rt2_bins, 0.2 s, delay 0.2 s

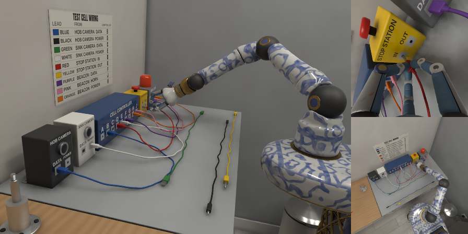R 740 -233 51, 82 3 -58, -58 -1 -82, 6, tips 0 -8 142, 12 3 144, -12 4 143. Base. Camera 317 974 433, 23 -92 -32, -96 -26 7

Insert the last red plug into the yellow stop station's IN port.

0 132 128 128 128 128 128 224 128 128 128 128 128 128 128 128 128 128 128 128
